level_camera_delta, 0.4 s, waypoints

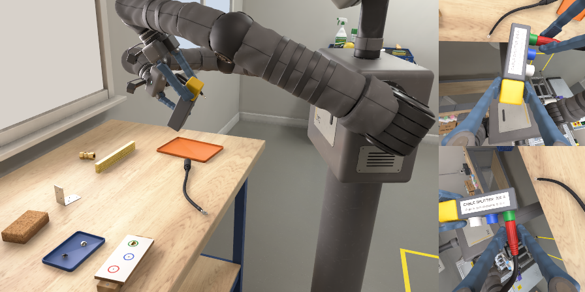R -95 360 1155, 70 48 -53, -33 87 35, 20. L -72 274 1048, 57 82 0, 34 -23 91, 43. Camera 619, 1 39 92, 100 -2 0

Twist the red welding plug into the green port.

R500497498489508471480 L500499501501500500490
